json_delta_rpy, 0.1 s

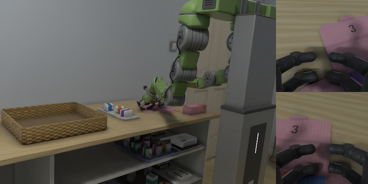R 692 -205 813, 58 25 -77, 32 -95 -7, 19, tips 18 -17 131, 18 17 131, -18 17 131, -18 -17 130. L 654 -40 813, 62 -15 -77, -13 -99 8, 19, tips 18 17 131, 18 -17 130, -18 -15 130, -18 17 131. Base. Camera -712 1123 1242, 77 -62 -18, -62 -78 6

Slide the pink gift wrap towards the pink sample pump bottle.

{"right": {"position": {"x": -3.2, "y": 6.8, "z": 0.0}, "rotation": {"roll": -0.2, "pitch": -0.2, "yaw": 0.4}}, "left": {"position": {"x": -4.4, "y": 6.0, "z": 0.0}, "rotation": {"roll": 0.0, "pitch": 0.2, "yaw": 0.9}}}
